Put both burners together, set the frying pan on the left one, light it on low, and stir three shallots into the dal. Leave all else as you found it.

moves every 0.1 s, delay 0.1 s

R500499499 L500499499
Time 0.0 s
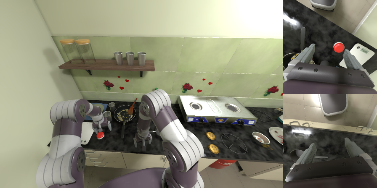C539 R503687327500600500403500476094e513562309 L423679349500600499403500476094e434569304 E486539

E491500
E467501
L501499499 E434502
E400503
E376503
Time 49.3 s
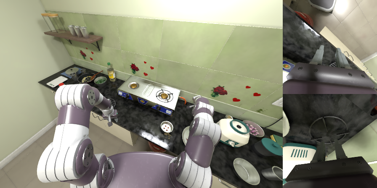C546 R644701376549587508484500599032e584615321 L443673340499600507401500490040e448558297 E500546

R498527497
R498521498500499500500
R499517498
R499513499501499500497
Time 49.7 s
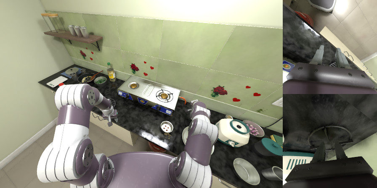C546 R643713375549587509483500598032e584623321 L443673340499600507401500490040e448558297 E500546

R499507499501500500497
hold
R499499499
R499499499500499499471
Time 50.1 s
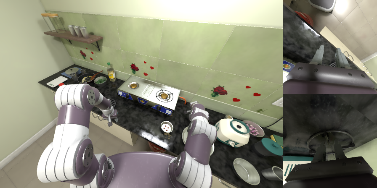C546 R643716375549587509483499598029e584625321 L443673340499600507401500490040e448558297 E500546

hold
R499499500500500500500
hold
hold
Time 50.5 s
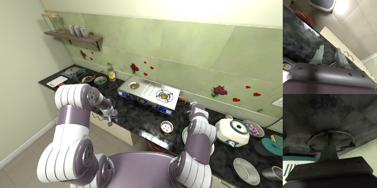C546 R643716375549587509482500598004e584626321 L443673340499600507401500490040e448558297 E500546

hold
R499486499
R498473499500499500500
R497460500500496500500
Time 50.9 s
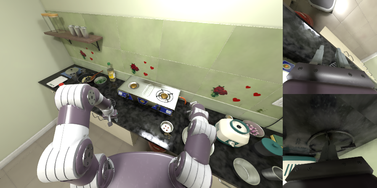C546 R643713375549587509482500598004e584621321 L443673340499600507401500490040e448558296 E500546

R495454500500494500500
R492447502500491500500
R488447505500488500500
R479450509500484500500
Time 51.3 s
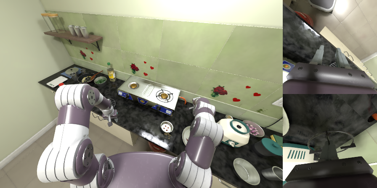C546 R640694376547587515471499596004e582601318 L443673340499600507401500490040e448558297 E500546

R470456512500482500500
R462465515500481499500
R456474517499480500500
R453478518499480500500
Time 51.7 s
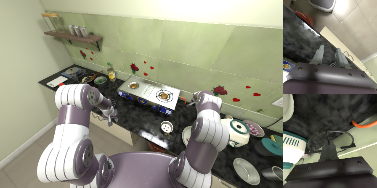C546 R628679382542587527447500585004e575586316 L443673340499600507401500490040e448558297 E500546

R453480519500480500500
R452482519501479500500
R452483519501479500500
R451485519501479500500
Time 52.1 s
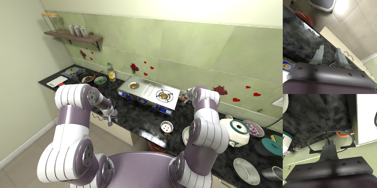C546 R608672390533587537425500566004e568579316 L443673340499600507401500490040e448558296 E500546

R451487519500479500500
R451488518500480500500
R451489518501480500500
R452490518501480500500
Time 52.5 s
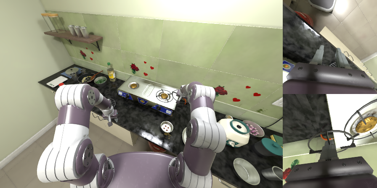C546 R589667398521587545409500542004e561575317 L443673340499600507401500490040e448558296 E500546

R454492516501481500500
R463492513501485500500
R473493510501489500500
R486495505501494500500
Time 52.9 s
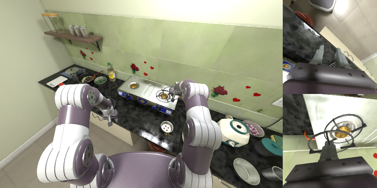C546 R572665404510587548402500519004e556575319 L443673340499600507401500490040e448558296 E500546

R495497501
hold
hold
R500498499501500500500
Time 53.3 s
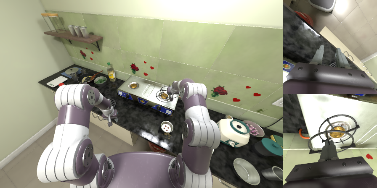C546 R570665405508587549401500515004e556575319 L443673340499600507401500490040e448558296 E500546

hold
B501503499
B502508497
B504514494
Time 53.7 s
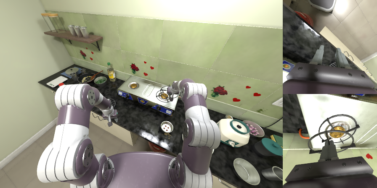C546 R569665405508587549401500515004e554575320 L443673340499600507401500490040e447558297 E500546

B506520492
B509526490
B510532488
B512537486
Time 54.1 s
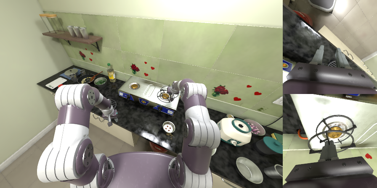C546 R569665405508587549401500515004e553575320 L443673340499600507401500490040e446558298 E500546

B513542484
B515547482
B517552480
B518556478
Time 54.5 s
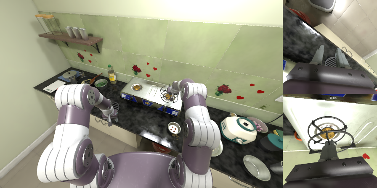C546 R569665405508587549401500515004e553575320 L443673340499600507401500490040e445558298 E500546

B519559477
B521562476
B522565474
B522568473
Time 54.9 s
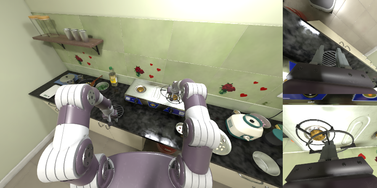C546 R570664405508587550401500515004e553575320 L443673340499600507401500490040e445558299 E500546

B523570473
B524572473
B524573472
B524573471
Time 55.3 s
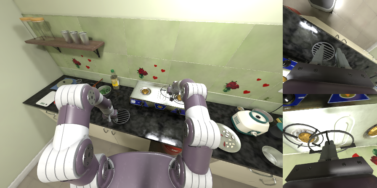C546 R570664405508587549401500515004e553575320 L443673340499600507401500490040e445558299 E500546

B524572471
B524572472
B524571473
B523570473
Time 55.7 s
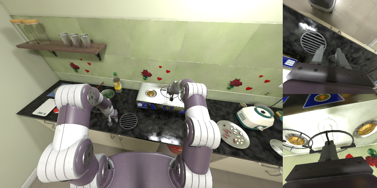C546 R570665405508587549401500515004e553575320 L443673340499600507401500490040e445558298 E500546

B522568473
B521565474
B521562476
B519559478
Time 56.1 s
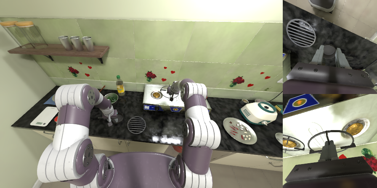C546 R570664405508587549401500515004e554575320 L444673340500600507401500490040e446558298 E500546

B518556479
B516551480
B515546482
B513541484
